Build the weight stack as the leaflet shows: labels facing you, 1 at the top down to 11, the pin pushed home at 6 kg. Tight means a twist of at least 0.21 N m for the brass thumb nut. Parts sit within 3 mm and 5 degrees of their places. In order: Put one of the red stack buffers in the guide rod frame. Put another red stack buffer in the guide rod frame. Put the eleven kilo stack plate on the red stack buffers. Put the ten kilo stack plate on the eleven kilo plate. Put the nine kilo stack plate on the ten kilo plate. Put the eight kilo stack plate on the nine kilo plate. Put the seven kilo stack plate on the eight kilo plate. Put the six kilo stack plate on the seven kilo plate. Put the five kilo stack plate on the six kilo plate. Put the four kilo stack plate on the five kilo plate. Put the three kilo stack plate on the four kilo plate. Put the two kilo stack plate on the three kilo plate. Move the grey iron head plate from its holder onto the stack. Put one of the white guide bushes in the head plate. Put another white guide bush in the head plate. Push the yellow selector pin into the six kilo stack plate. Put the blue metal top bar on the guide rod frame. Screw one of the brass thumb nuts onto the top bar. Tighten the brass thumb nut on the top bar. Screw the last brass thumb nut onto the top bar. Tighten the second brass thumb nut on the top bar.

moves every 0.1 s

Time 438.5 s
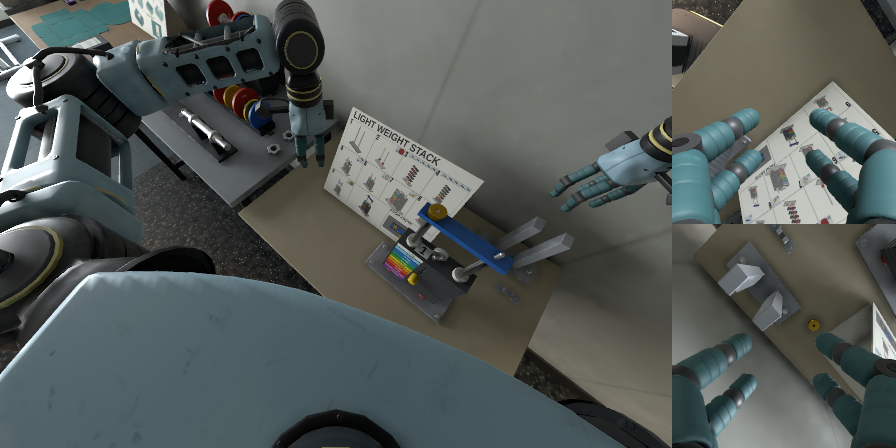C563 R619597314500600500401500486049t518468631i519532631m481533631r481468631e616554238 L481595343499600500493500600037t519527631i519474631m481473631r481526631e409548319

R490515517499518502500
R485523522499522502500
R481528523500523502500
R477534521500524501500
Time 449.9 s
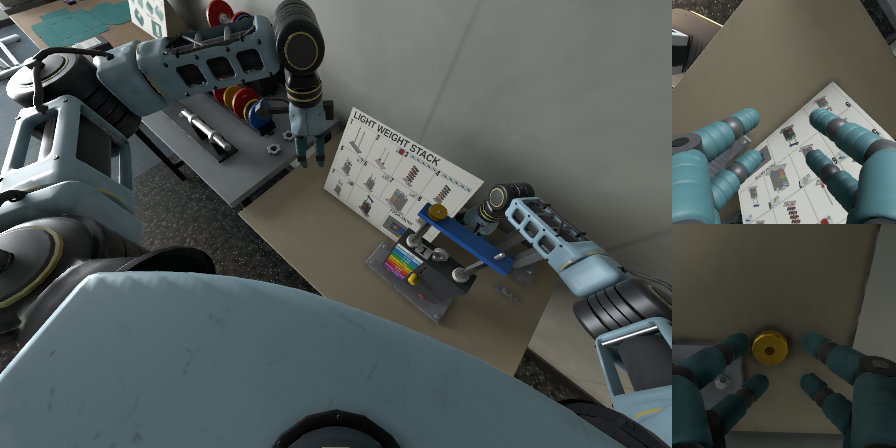C563 R600667324501600500422500562037t519469631i519521631m481521631r481479631e598583253 L481595343499600500493500600037t519527631i519474631m481473631r481526631e409548319

R504499493500493501500t500507499i500489497m500489497r500510497
R504499493500492501500t500504500i500501500m500501500r500499500
R503499493500493500500t500508498i500489497m500488497r500511497
R502499495500495500500t500502500i500505501m500505501r500495501
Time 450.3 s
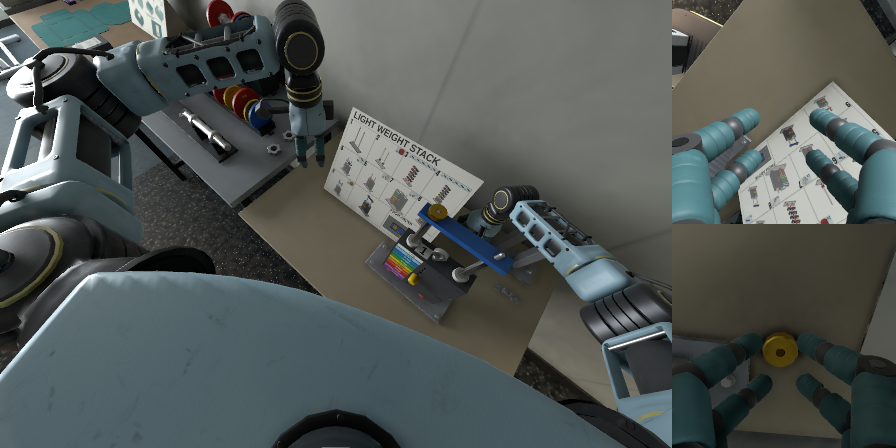C563 R601667322500600500417500556024t519478631i519518630m481518630r481483630e599582251 L481595343499600500493500600037t519527631i519474631m481473631r481526631e409548319

Rr500495501
hold
Rr500496501
hold
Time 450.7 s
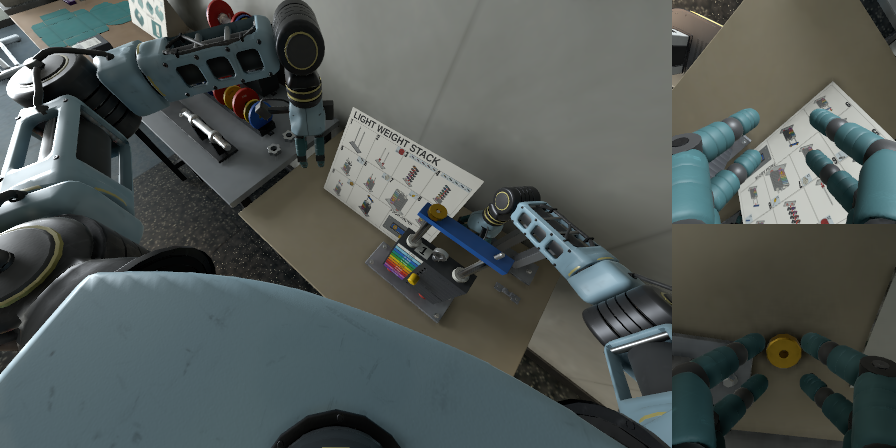C563 R602667322500600500416500554027t519478631i519521631m481521631r481478631e600582251 L481595343499600500493500600037t519527631i519474631m481473631r481526631e409548319

Ri500501500
R500502499
R500508499
R500513499500499500500
R500515499
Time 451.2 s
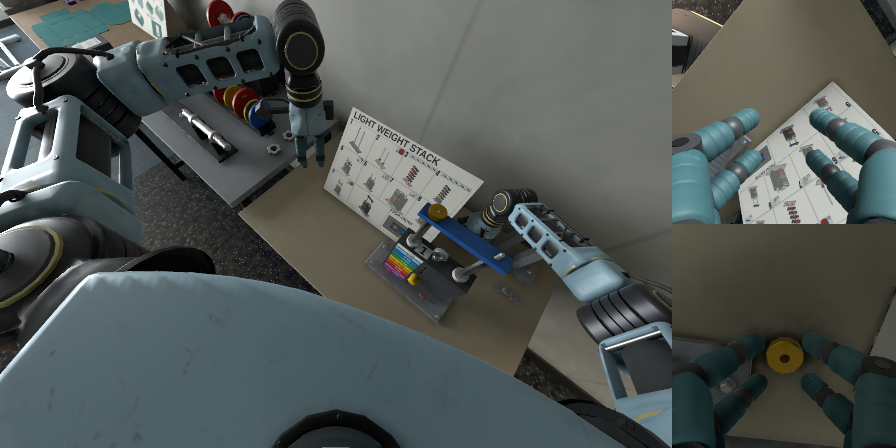C563 R602670322500600500415500553028t519478631i519522631m481522631r481478631e599583251 L481595343499600500493500600037t519527631i519474631m481473631r481526631e409548319

R499513499
hold
hold
hold
hold
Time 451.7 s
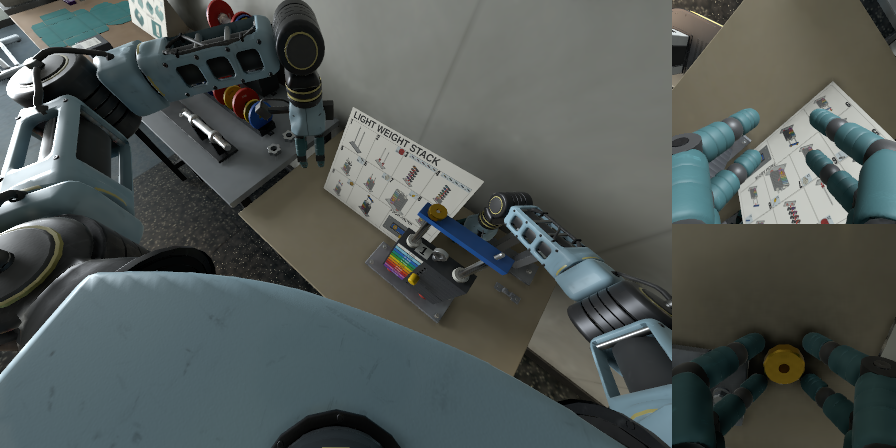C563 R602673322500600500415500553028t519478631i519522631m481522631r481478631e597584252 L481595343499600500493500600037t519527631i519474631m481473631r481526631e409548319

Rt500509500i500495500m500496500r500505500
hold
Rt500504500m500496500
Rt500503500i500495500m500496500r500505500
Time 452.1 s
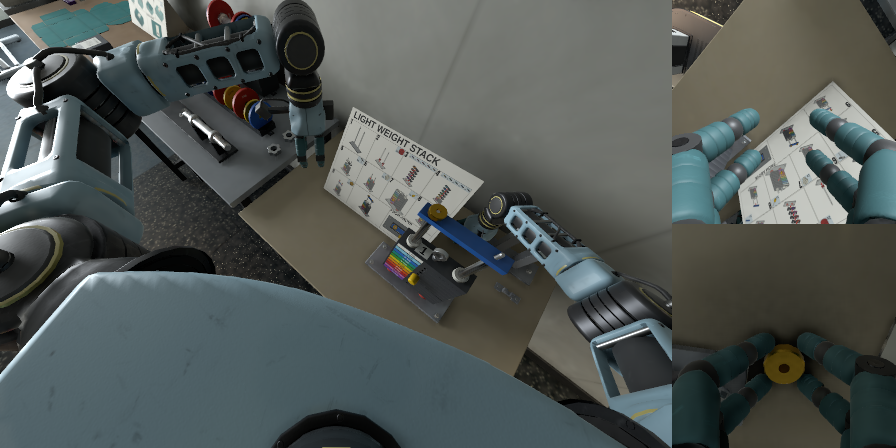C563 R602673322500600500415500553016t519485631i519517631m481518631r481483631e597584252 L481595343499600500493500600037t519527631i519474631m481473631r481526631e409548319

Ri500495500m500496500r500504500
Rm500496500r500504500
Ri500497499m500497499r500504499
Rt500509496i500486494m500486494r500514494
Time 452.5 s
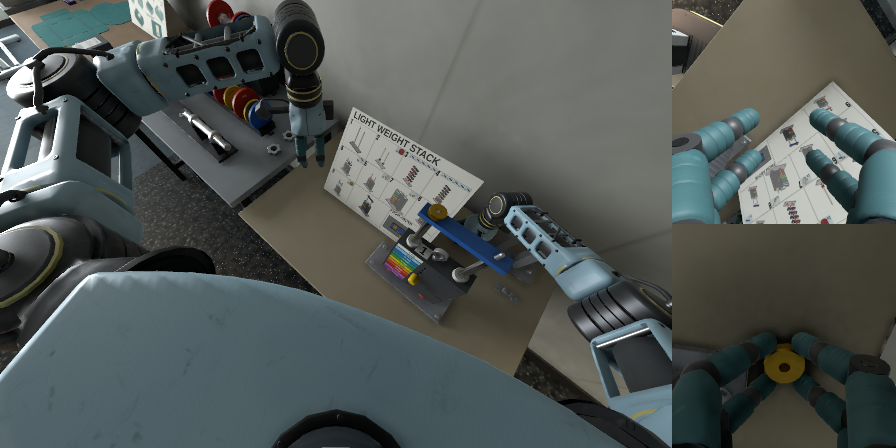C563 R602673322500600500415500553010t519487631i519513631m481515631r481486631e597584252 L481595343499600500493500600037t519527631i519474631m481473631r481526631e409548319

Rt500511495i500483492m500483492r500517492
Rt500509496i500485493m500486494r500515493
Rt499508497
Ri500487494m500488495r500513494
Rt499508497i500486494r500514494
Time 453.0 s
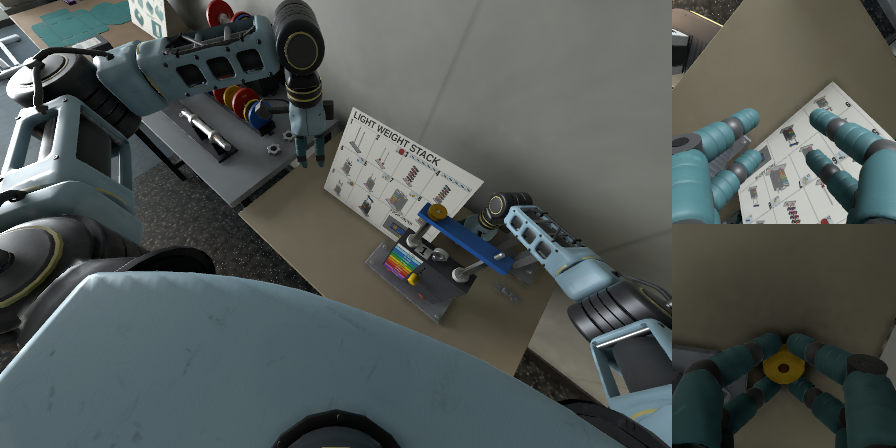C563 R602673322500600500415500553003t519491629i519510629m481510629r481490629e597584252 L481595343499600500493500600037t519527631i519474631m481473631r481526631e409548319

hold
R500497499
R500489499
R500477499500499500500e512489496
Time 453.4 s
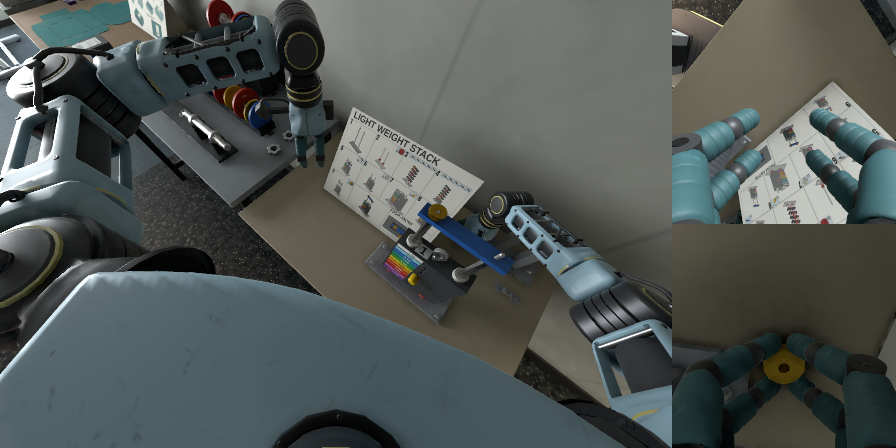C563 R602671322500600500415500553003t519491629i519510630m481510629r481490629e597584252 L481595343499600500493500600037t519527631i519474631m481473631r481526631e409548319

R499464497500491500500
R500453494500480500500
R499441488500466500500t499509496i500485493m500486494r500515493
R498431482500454500500
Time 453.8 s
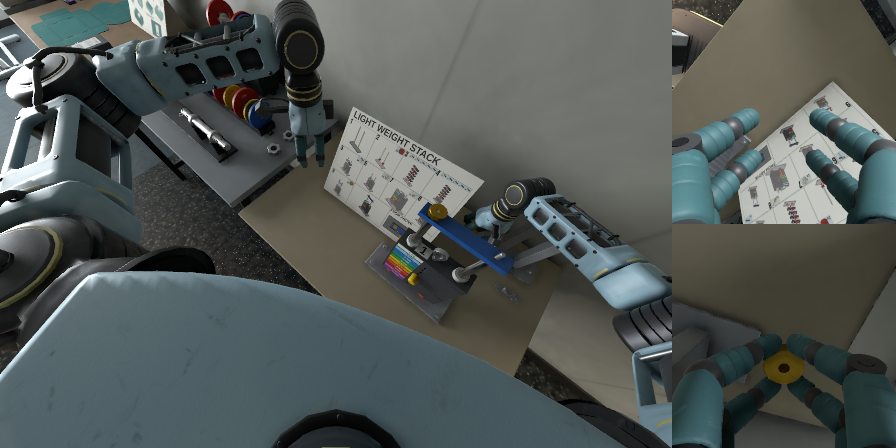C563 R602655320500600501405500531003t519491629i519510629m481510629r481490629e605578247 L481595343499600500493500600037t519527631i519474631m481473631r481526631e409548319

R494425475500447500500
R490422471500444500500
R485422468499443500500
R480422466499444500500
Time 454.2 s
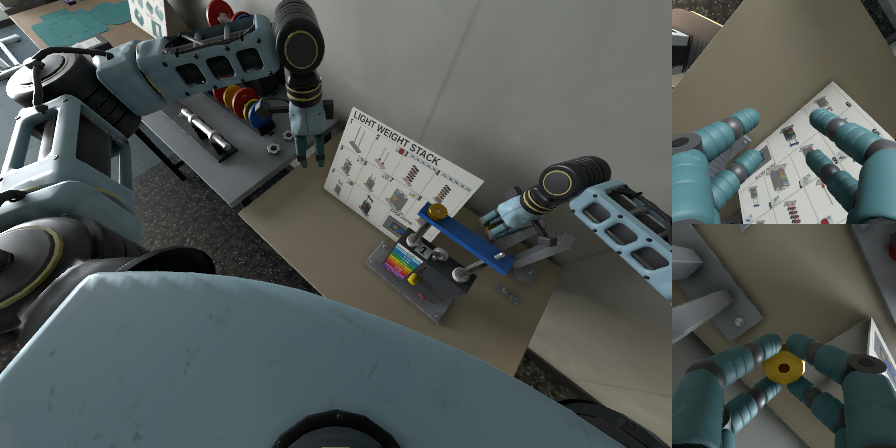C563 R598630311500600502405501469003t519491629i519510629m481510629r481490629e614567237 L481595343499600500493500600037t519527631i519474631m481473631r481526631e409548319

R476423465499445500500e514469477
R472424465499447500500e511470480
R469426465499448500500
R466428464498449500500
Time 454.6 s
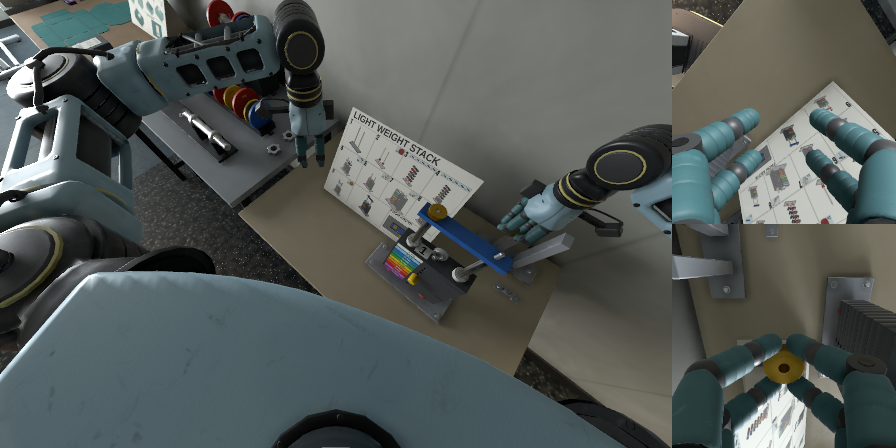C563 R589606300500600502439502421003t519491629i519510629m481510629r481490629e618557229 L481595343499600500493500600037t519527631i519474631m481473631r481526631e409548319

R463429464498449500500
R460431464498449500500
R456433464499448501500
R454437464499447501500e498480516
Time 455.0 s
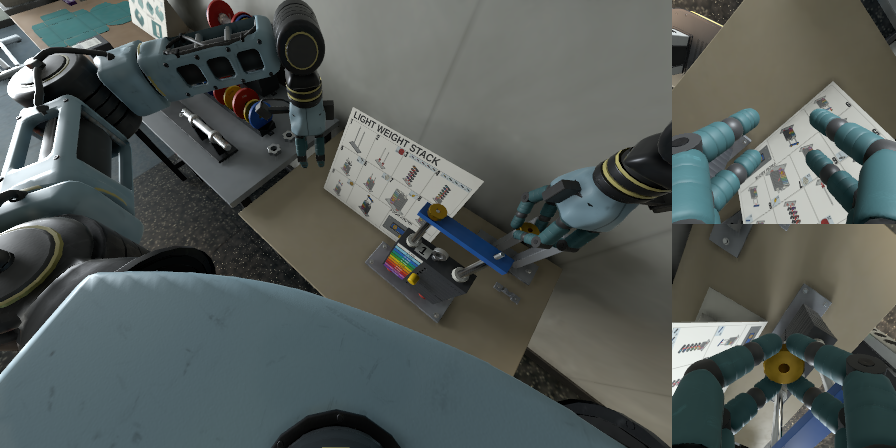C563 R576583289500600501492501400003t519491629i519510629m481510629r481490629e619551228 L481595343499600500493500600037t519527631i519474631m481473631r481526631e409548319

R455446466499446501500e498478519
R459459470499449500500e496480519
R470479479499458500500e497487514
R481495487499469500500e498498510
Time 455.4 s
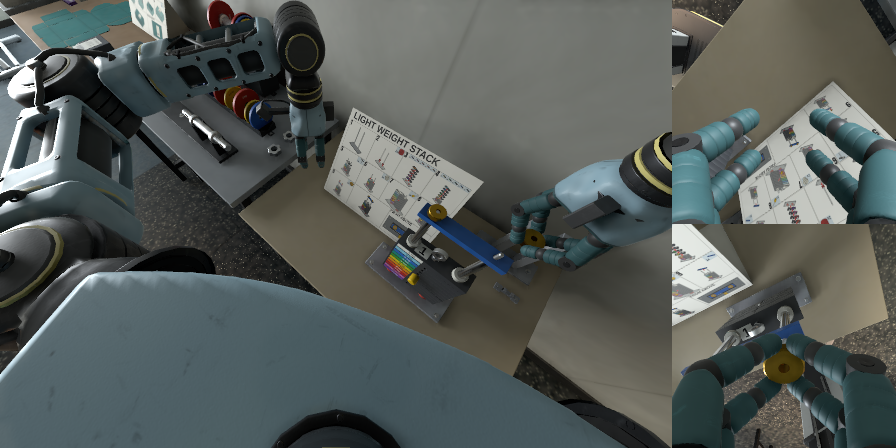C563 R564572280500600501544501410003t519491629i519510629m481510629r481490629e619545233 L481596343499600500493500600037t519527631i519474631m481473631r481526631e409548319

R491503494499482501500e499502504
R496503497
hold
hold
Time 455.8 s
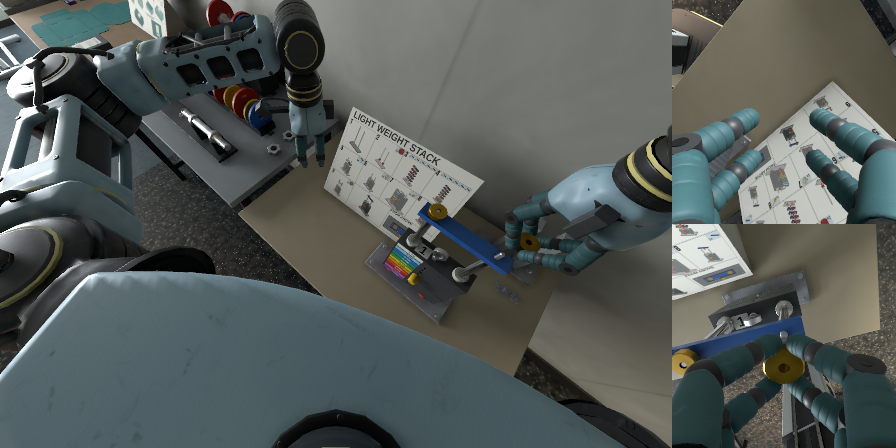C563 R562572279499600500554500416003t519491629i519510629m481510629r481490629e618545234 L481595343499600500493500600037t519527631i519474631m481473631r481526631e409548319

hold
hold
R499511499
R499522499
R499527499
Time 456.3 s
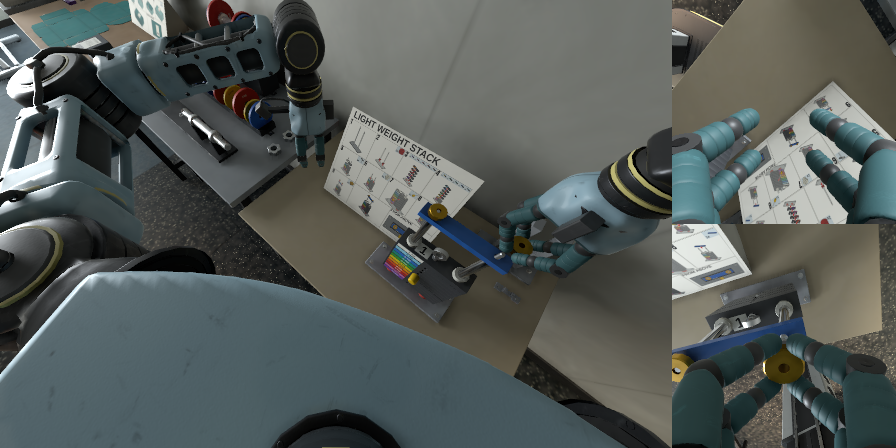C563 R562576279499600500554500416003t519491629i519510629m481510629r481490629e618546234 L481595343499600500493500600037t519527631i519474631m481473631r481526631e409548319

R499523499
R499514498
hold
hold
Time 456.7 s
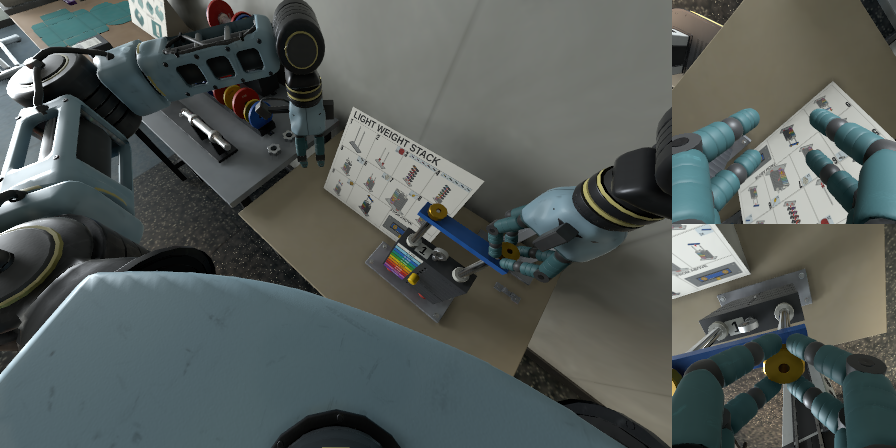C563 R562581279499600500554500416003t519491629i519510629m481510629r481490629e619548232 L481595343499600500493500600037t519527631i519474631m481473631r481526631e409548319

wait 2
R500501499500500499500
R500503499
R500505499
R500505498
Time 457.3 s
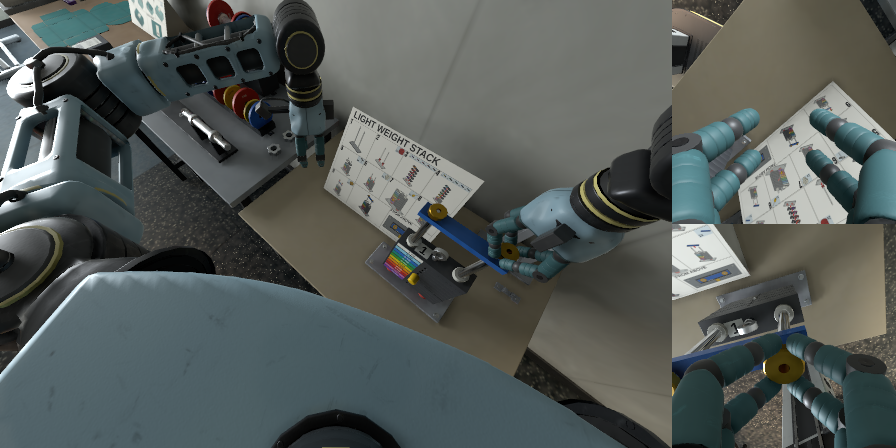C563 R562582279500600500554500416003t519491629i519510629m481510629r481490629e619549232 L481595343499600500493500600037t519527631i519474631m481473631r481526631e409548319

R499504498
R499502498
hold
hold
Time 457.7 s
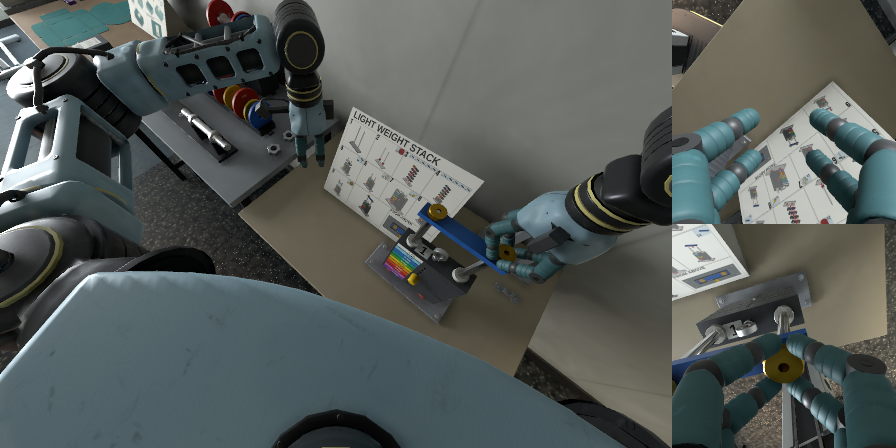C563 R562584279500600500554500416003t519491629i519510630m481509629r481490629e618549231 L481595343499600500493500600037t519527631i519474631m481473631r481526631e409548319

hold
R499501498500505500500t499508497r500514494
R499503498500512500500
R499504498500531500500
